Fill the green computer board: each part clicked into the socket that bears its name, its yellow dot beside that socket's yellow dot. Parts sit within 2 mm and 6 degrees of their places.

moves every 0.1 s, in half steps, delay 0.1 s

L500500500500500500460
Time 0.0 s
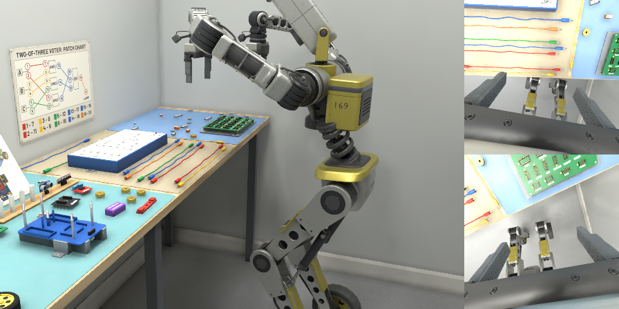C518 R526572732500600500549501587110e587530769 L472569676500600500549500587110e484526606

R505500496 L500500491500500500460
R514500492 L499500477500500500460
R516500491 L496502447500500500460
R508500494502500499500 L495504419500500500467
L495510398500498500500
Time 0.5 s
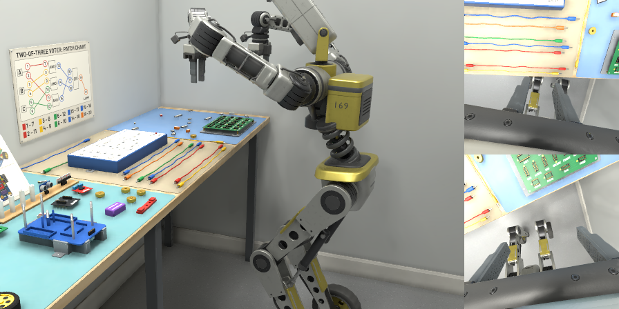C518 R529572731500600500549500587110e588530769 L471569668500600500549500587035e484527601

L493518389e514528398
L494530391e520534402
L494540402
L494554422
L498564444499498498500
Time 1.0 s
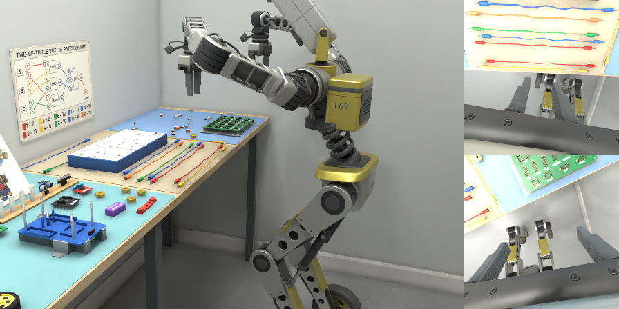C518 R529572730500600500549500587110e588530769 L470577641500600501548500588035e487536575

L499558468
L500542485
L500522496
L500508500
hold
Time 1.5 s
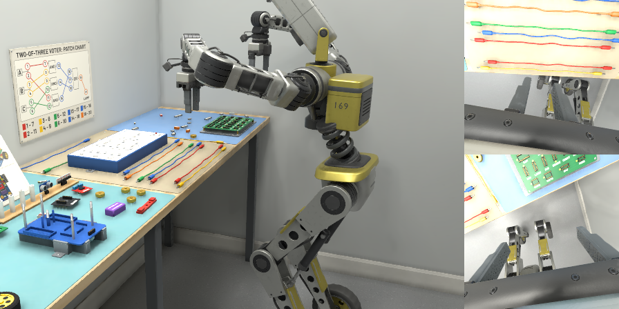C518 R529572731500600500549500587110e588530769 L469588635501600500547500588035e489544566

hold
hold
Le496508502
Le490524502
Le488530503
Le489528505
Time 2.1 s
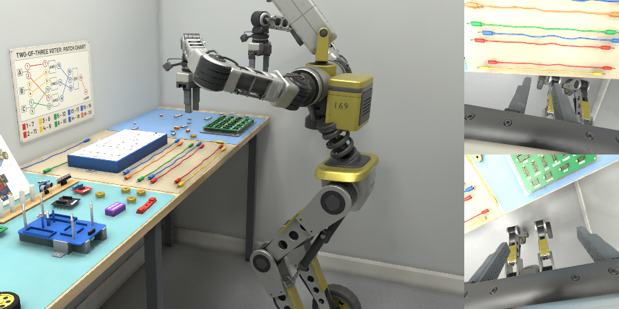C518 R529572730500600500549500587110e588529769 L469588635501600500547500588035e488546566

Le489530505
Le488532507
Le490530507
Le491528508
Le490530511
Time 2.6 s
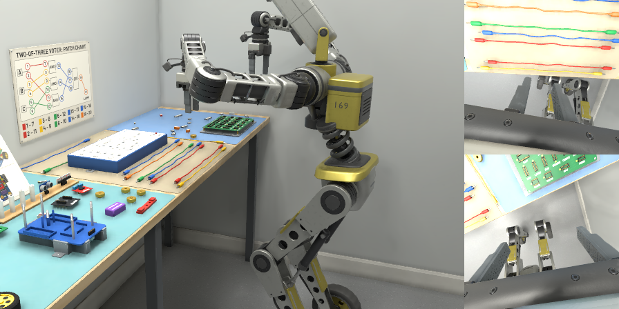C518 R529572731500600500549500587110e588529769 L469588635500600500547500588035e485554568

hold
hold
hold
B501500499
B504500493
B509500481
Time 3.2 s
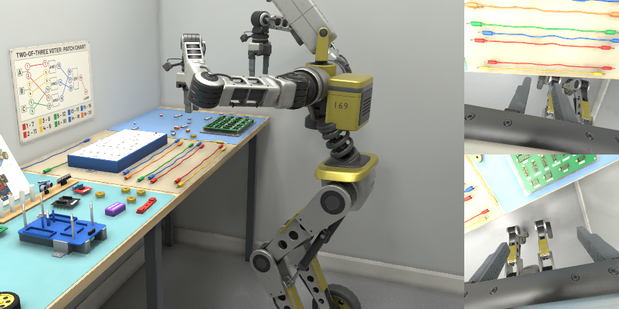C518 R529572731500600500549500587110e588529769 L469588635500600500547500588035e484558569

L499500503 B516500467
B523499455
R499500503 B529498445
L499502503 B533498437
R501500502 B535498430
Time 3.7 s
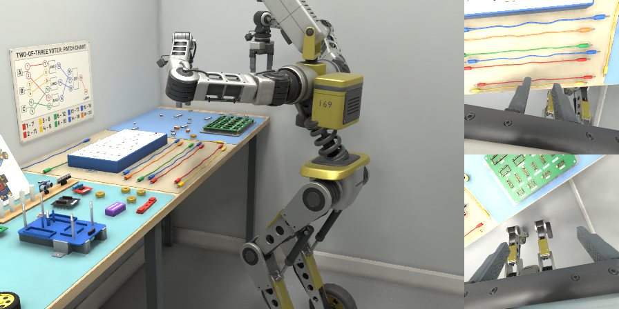C518 R532571745500600500562500578110e596529773 L459588660500600500560500580035e466558588

L501500502 B537498425
R503500501 B539497423
B539497424
B538497427
L500500500501500502500 B535498431
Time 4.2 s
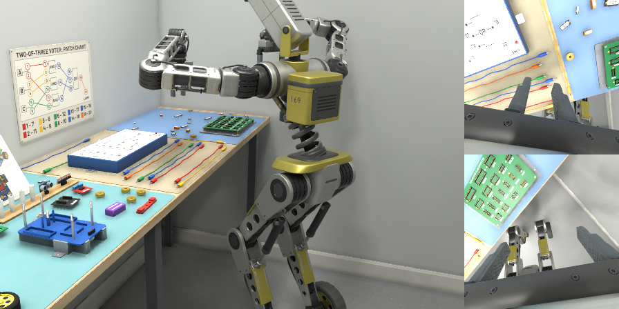C518 R545572768500600500581500558110e613530777 L450588707501600500580500560035e437558636

B531498438
B526498447
R499500498 B521499458
B515500470
L498500496 B509500482
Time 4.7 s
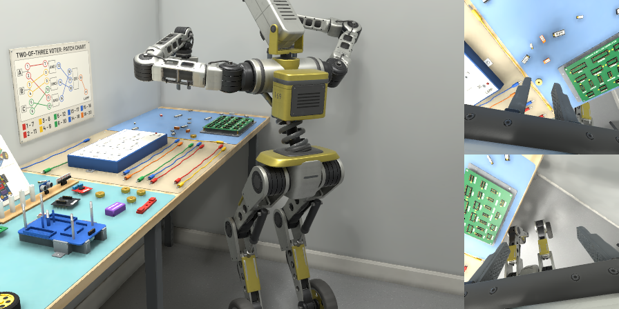C518 R557572782500600500591500541110e627530777 L452588741500600500590500543035e425558677

B503500492
R499500498 B500500491
L499500498 B500500481
R501500502 L500500500 B501500467
B502500455
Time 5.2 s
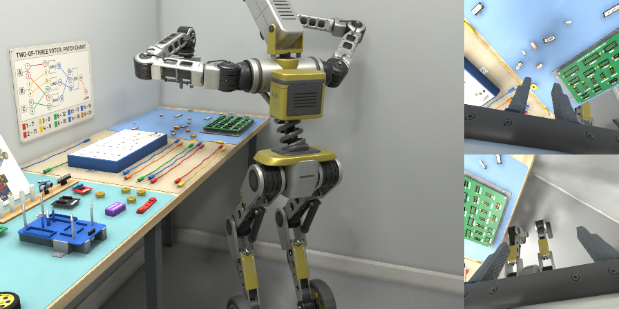C518 R562572783500600500594500535110e631529775 L455588748500600500593500537035e424558687

B502500444
L501500502 B503500436
R502500499 B503500430
B503500426
L502500499 B502500423
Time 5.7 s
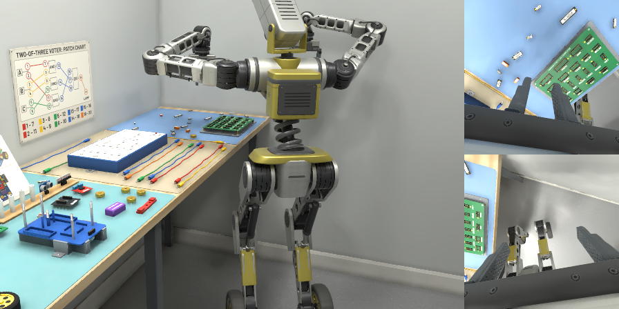C518 R584572780500600500599500513110e648530758 L472588770500600500599500515035e427558715

B502500422
B502500424
B503500428
B503500433
B502499441
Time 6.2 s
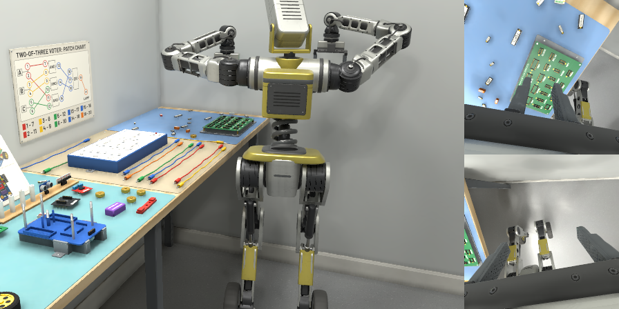C518 R607572770500600500599500487110e665530729 L496588789500600500599500490035e440558751

B501499450
B501500461
R498500501 L498500501 B501501472
L496500502 B501500484
R498500501 L496500500
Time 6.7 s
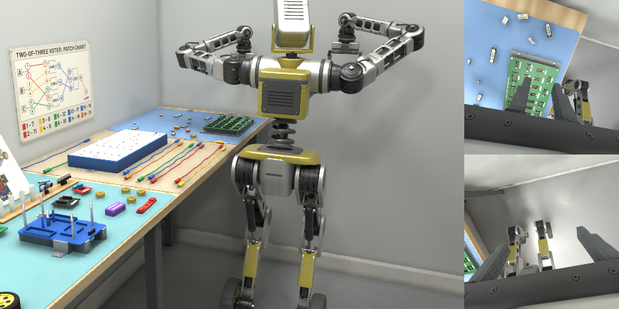C518 R621572760500600500595500470110e670530710 L515588799500600500596500472035e453558770

hold
hold
L500500500
hold
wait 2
L485500515500490500500
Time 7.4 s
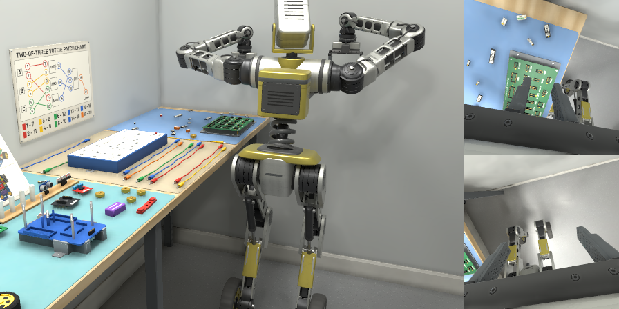C518 R621572760500600500595500470110e671530710 L515588799500600500596500472035e454558771

L470504535500476500500
L447514563500456500500
L428526584500440500500
L421548589500432500500
L427570582500430500500
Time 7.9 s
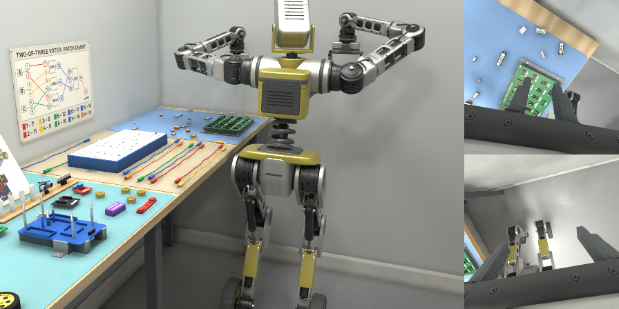C518 R621572760500600500595500470110e671530710 L505591811500600500600500501035e451560769

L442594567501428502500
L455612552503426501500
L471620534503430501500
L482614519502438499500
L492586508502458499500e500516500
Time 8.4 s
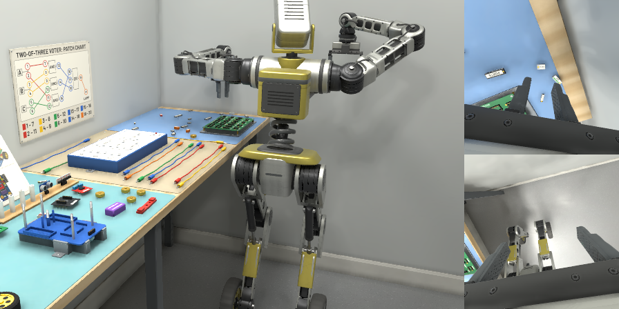C518 R621572760500600500595500470110e671530710 L491616828500600500578500562035e450567768

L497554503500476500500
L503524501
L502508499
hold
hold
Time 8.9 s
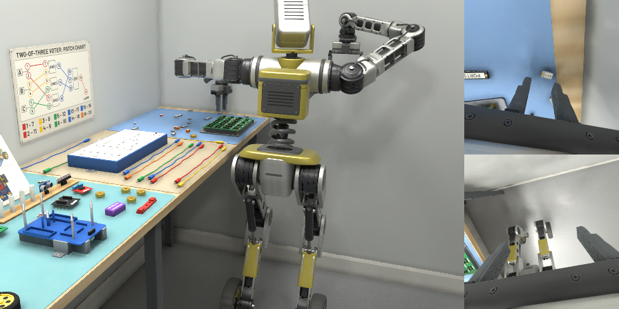C518 R621572760500600500595500470110e671530710 L490629829500600500563500577035e451570768

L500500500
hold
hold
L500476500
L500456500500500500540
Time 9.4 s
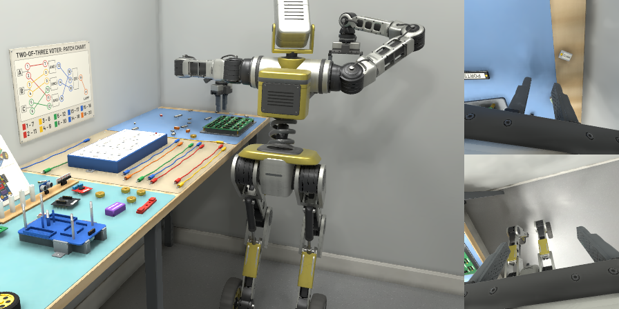C518 R621572760500600500595500470110e671530710 L490629829500600500563500577035e450570768

L500462500500498500540
L500482500500498500540
L500492500500500500531
L500492500
L500492500
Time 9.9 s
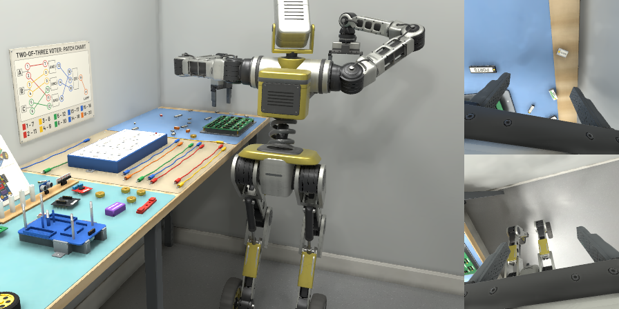C518 R621572760500600500595500470110e671530710 L490622829500600500563500578105e450568768

L500492500
hold
hold
hold
L500500491496486495460
